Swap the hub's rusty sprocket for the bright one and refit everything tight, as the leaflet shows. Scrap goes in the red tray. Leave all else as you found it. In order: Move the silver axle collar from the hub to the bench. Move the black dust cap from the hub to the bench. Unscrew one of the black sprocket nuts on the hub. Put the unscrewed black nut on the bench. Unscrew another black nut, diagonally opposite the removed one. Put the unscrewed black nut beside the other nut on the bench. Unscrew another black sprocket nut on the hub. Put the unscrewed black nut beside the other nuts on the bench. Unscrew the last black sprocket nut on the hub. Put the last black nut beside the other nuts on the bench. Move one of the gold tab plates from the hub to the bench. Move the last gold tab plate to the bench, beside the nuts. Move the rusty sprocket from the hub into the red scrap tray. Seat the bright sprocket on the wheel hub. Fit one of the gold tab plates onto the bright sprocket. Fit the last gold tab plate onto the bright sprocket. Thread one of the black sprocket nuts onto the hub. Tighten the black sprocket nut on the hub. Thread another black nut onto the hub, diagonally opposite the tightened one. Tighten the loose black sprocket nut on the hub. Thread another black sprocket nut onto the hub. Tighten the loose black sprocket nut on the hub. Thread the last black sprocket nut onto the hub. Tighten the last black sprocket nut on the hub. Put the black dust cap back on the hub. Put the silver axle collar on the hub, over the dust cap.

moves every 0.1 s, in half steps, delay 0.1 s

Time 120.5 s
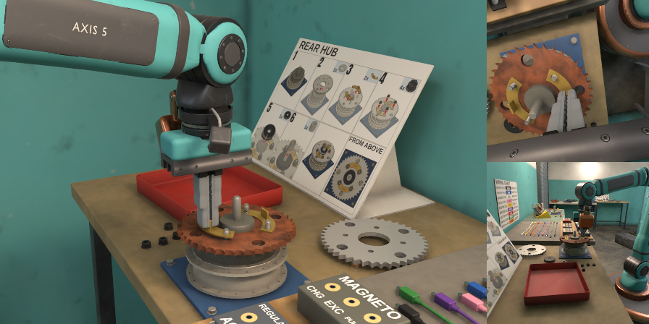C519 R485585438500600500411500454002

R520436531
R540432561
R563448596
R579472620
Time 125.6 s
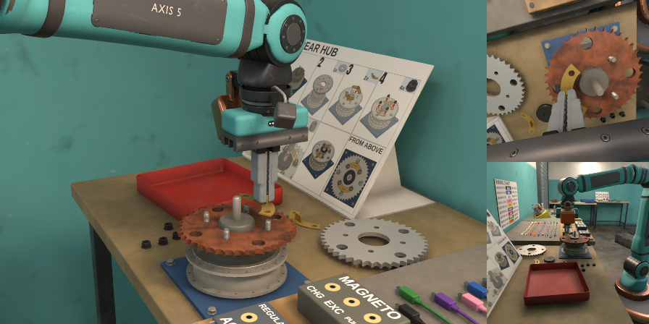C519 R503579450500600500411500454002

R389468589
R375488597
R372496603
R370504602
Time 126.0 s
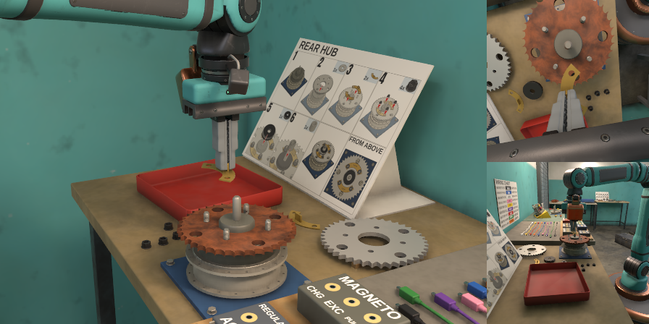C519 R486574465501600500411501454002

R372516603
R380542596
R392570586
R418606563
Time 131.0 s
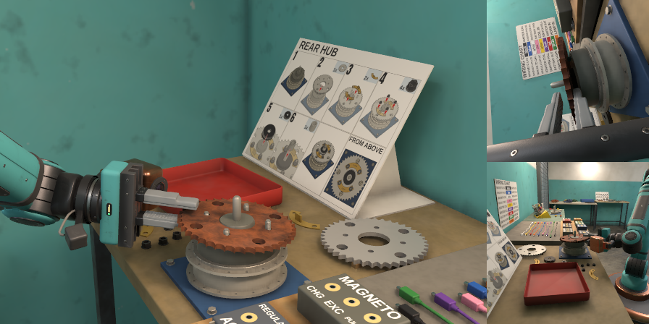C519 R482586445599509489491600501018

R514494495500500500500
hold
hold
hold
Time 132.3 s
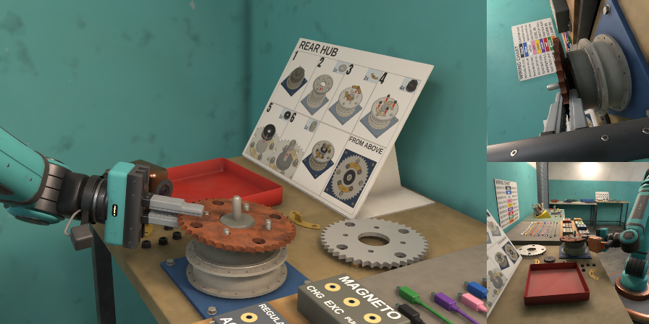C519 R483587445599512489488599501007

R498494498499500480500
R498492498498500478500
R500488498499500482500
R500486498499500486500
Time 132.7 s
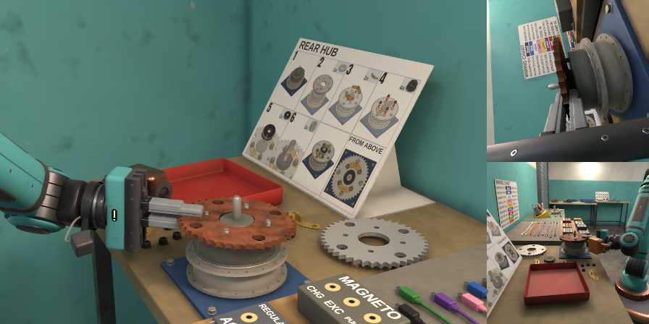C519 R483587445599504489496600500007

R500482496500500492500
R498480496
R498478496
R500480498
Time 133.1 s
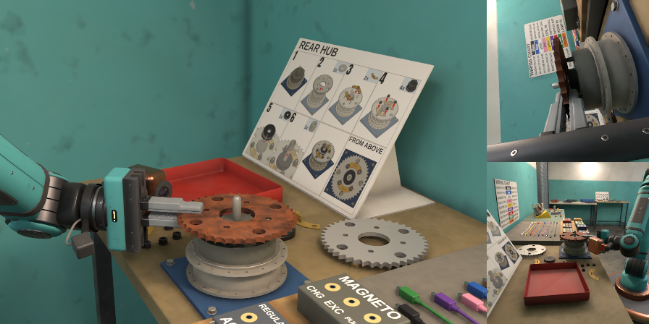C519 R483585445599501489499600500007

R500482498
R500488498499500494500
hold
hold
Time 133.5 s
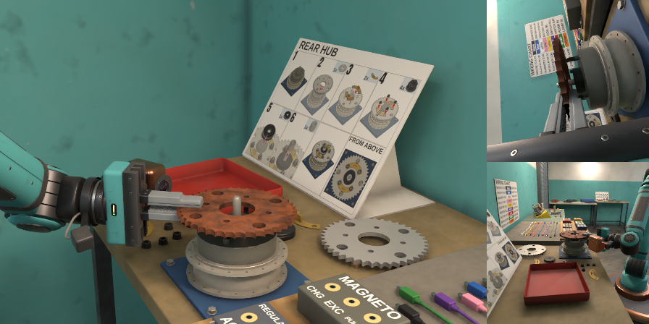C519 R483583445599501489499600500007

R500494498500500494500
hold
hold
R498494494
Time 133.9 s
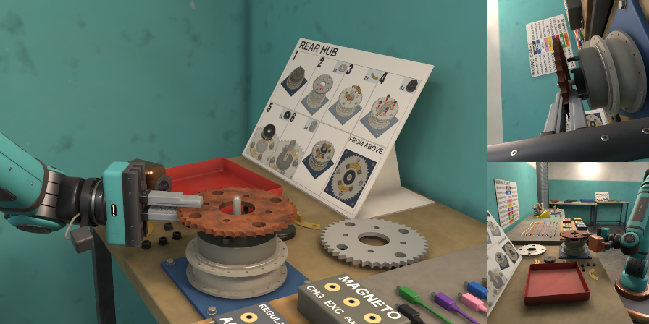C519 R483583445599500489500600500007

R497494488
R497496484
R497498482
R499502486
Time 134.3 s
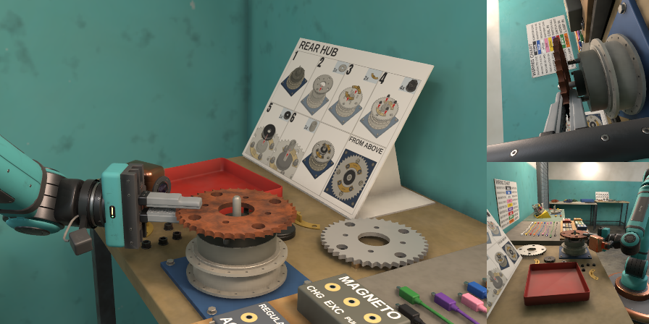C519 R483584443599500489500600500007

R499504490499500494500
hold
R498502498500500500510
R499498497500500500509
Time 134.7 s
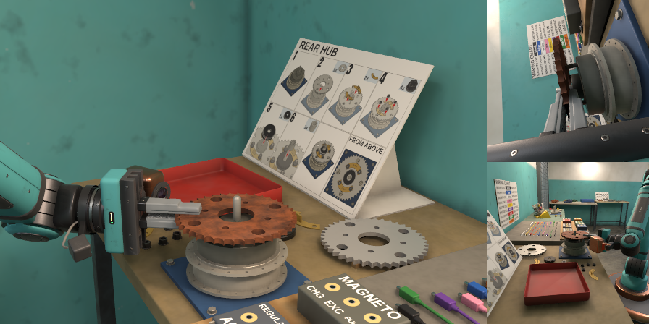C519 R483585442599500489500600500017

hold
hold
hold
hold
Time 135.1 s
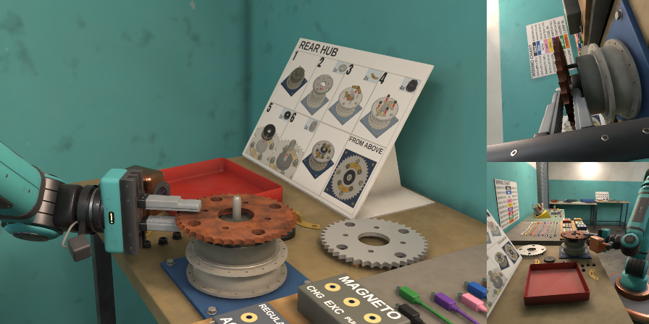C519 R483585442599500489500600500016

R483498500
R464498503
R442498506
R428494507500500504500
R432488508503500521500
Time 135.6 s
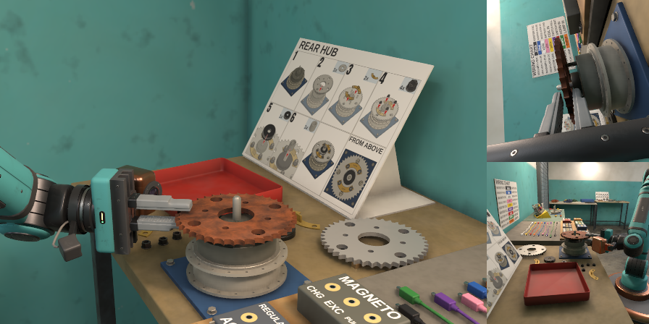C519 R477585443599500489500600500016

R443480504504500543500
R468474499506502563500
R488470498508500572500
R504470498509500576500
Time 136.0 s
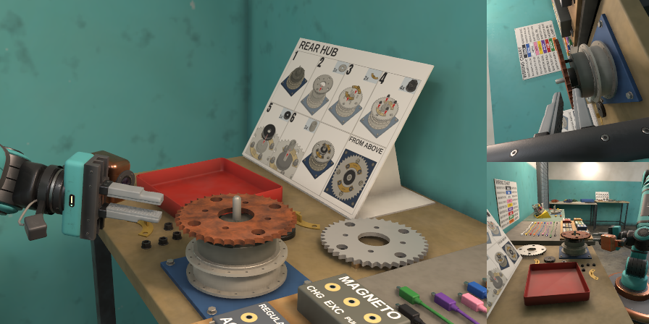C519 R469583444598518489482598501016

R512470497510500575500
R520474496511500575500
R528476497511500575500
R538482496510500573500
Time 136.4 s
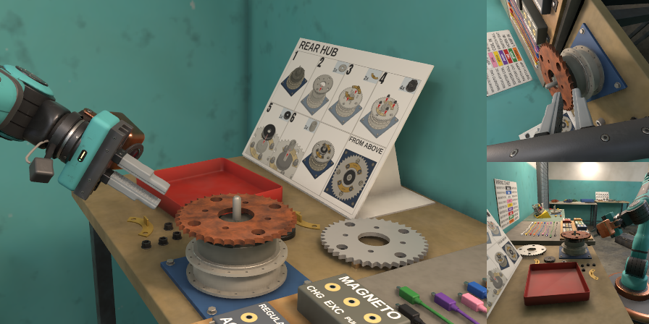C519 R471578443577563490438578507016

R548484495510500571500
R556490494510500569500
R561492491509500567500
R565496491509500565500
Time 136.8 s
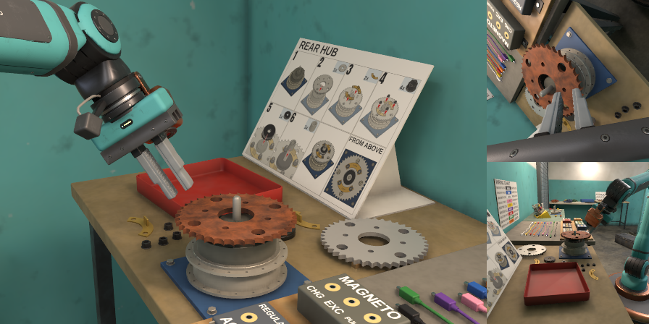C519 R479576443546589494412546510016

R569496490509500565500
R567498490509500559503
R561502491505500548500
R545504493504500532500
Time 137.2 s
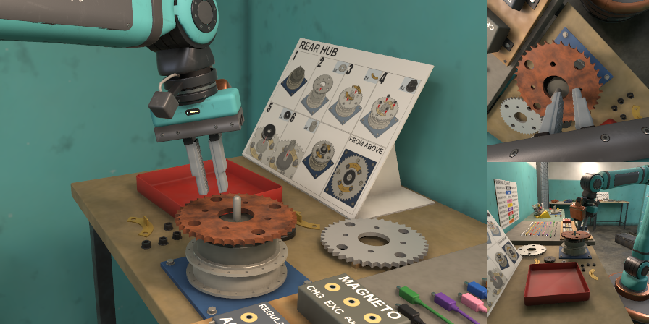C519 R490576441511599499401511511019

hold
R510500497501500506500
hold
hold
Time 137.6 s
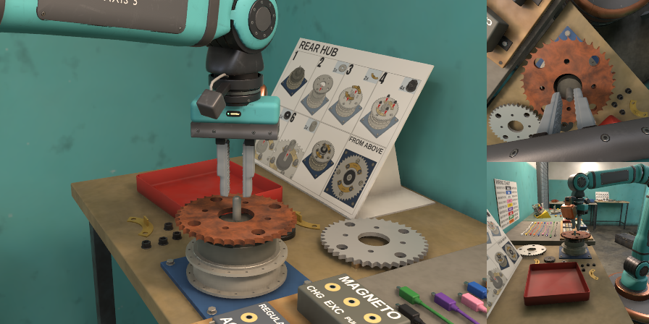C519 R495576441500600500401500511019

hold
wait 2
R498504498
R496514498
R496528498
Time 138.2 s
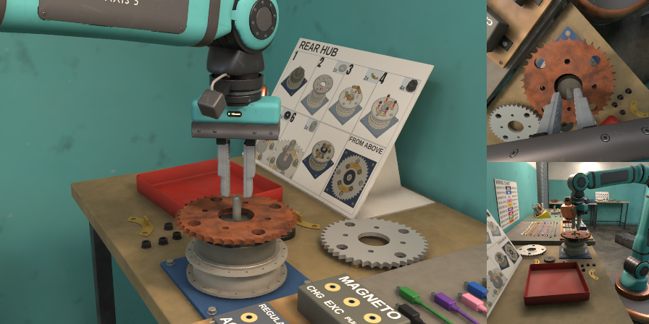C519 R495577441500600500401500511019

R498538498
R498538498
R500532498
R498518498
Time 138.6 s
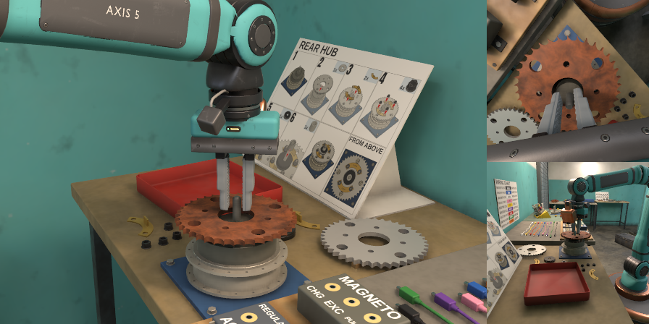C519 R495583441500600500401500511019

R498510498500500500527
R498504498
R498502498
hold
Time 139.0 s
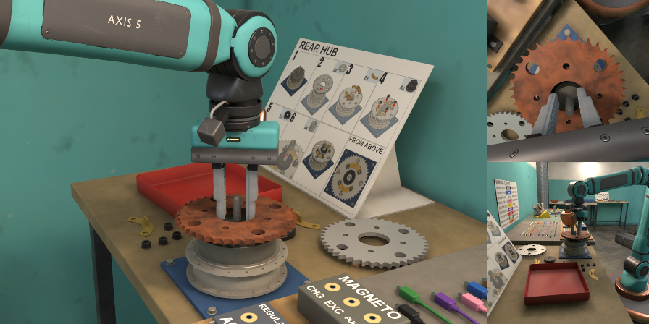C519 R495585441500600500401500511029

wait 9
R498484498
R498464498
R496436504
R496416517500498500500
R488428558500494500500
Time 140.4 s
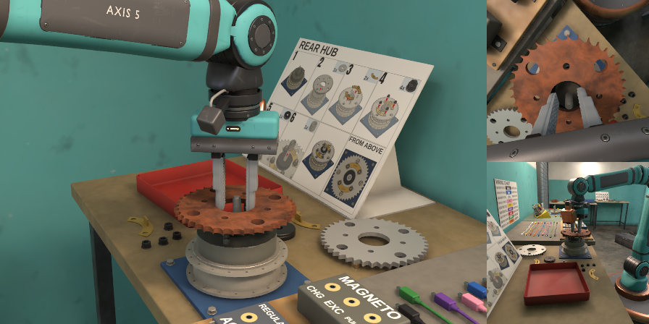C519 R495578442500600500401500511030

R483454602500490500500
R476480637500490500500
R473490651500490500500
R470492652502490500500
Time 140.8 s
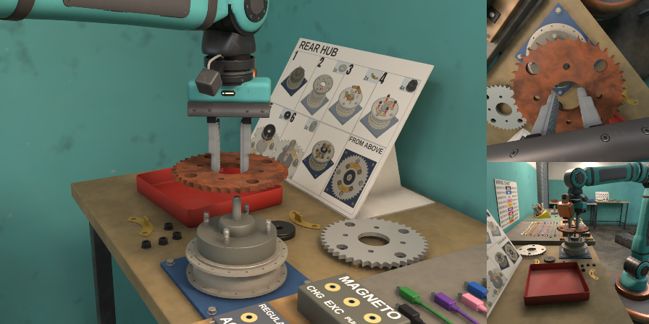C519 R492573461500600499400500506030

R471492652502488500500
R470494651502488500500
R472494653502490500500
R471498652502490500500
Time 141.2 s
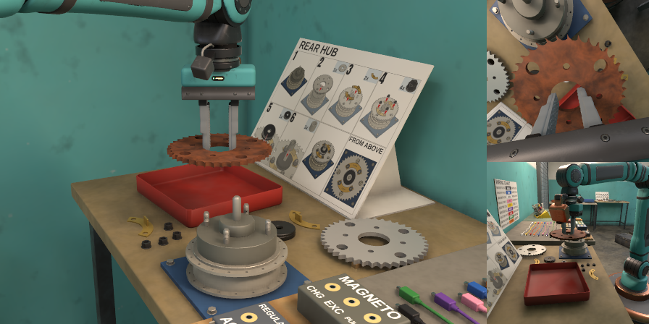C519 R487573487500600500400500499030

R473504652502488500500
R473524643500488500500
R475550633500486500500
R480584605500486500500
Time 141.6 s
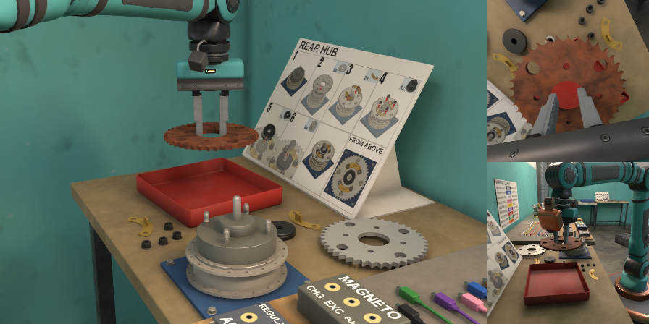C519 R483577511500600499400500493030

R486606575502486500500
R492600539502490500500
R496576516502494500500
R500540502
